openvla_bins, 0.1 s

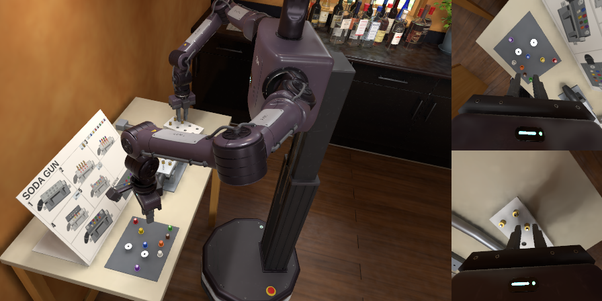R -201 -151 1526, -9 75 66, 84 -29 45, 24. L -228 188 966, -9 75 66, -53 -59 61, 25. Base. Camera 1812, 9 -75 -66

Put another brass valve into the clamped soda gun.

127 130 129 128 128 128 55 128 128 128 128 128 128 58 128 128 128
